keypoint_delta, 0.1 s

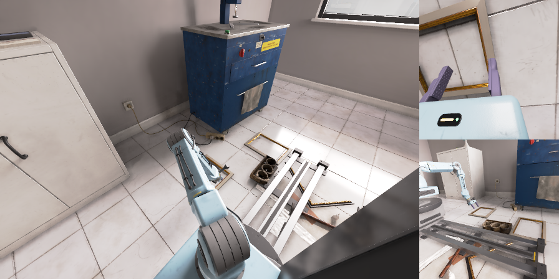R 77 931 637, 39 83 39, 72 -1 -70, 72. Base. Camera 1041, 0 67 74, 100 0 0

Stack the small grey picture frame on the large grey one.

R495504504502498502502498502 B500500500
